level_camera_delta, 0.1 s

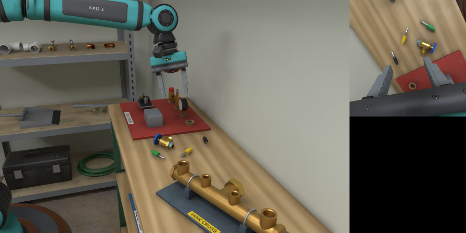R 0 299 920, 18 97 -15, -98 18 3, 62. Camera 494, 0 39 92, 100 0 0

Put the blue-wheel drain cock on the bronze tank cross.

R484501506503546481500
